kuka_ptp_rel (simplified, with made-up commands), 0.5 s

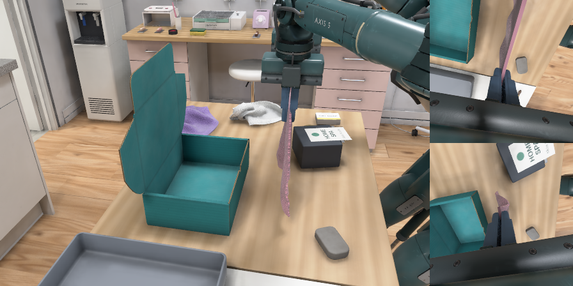R joints 121 8 -104 93 -60 81 -13, 395 35 1069, 1 1 -100, -100 -3 -1, 3. L joints 126 56 -110 115 112 -91 -33, 393 237 1070, 1 0 -100, -100 -2 -1, 3. Torso joints 381. Base. Camera 369 949 1411, 21 -84 -50, -97 -22 -3

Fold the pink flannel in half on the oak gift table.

R: PTP_REL {A1 1.71, A2 -5.99, A3 0.81, A4 0.32, A5 2.29, A6 -2.45, A7 7.13}
R: GRIP(0.8)
L: PTP_REL {A1 2.04, A2 9.49, A3 -0.26, A4 5.96, A5 -1.47, A6 -3.78, A7 -2.93}
L: GRIP(0.3)
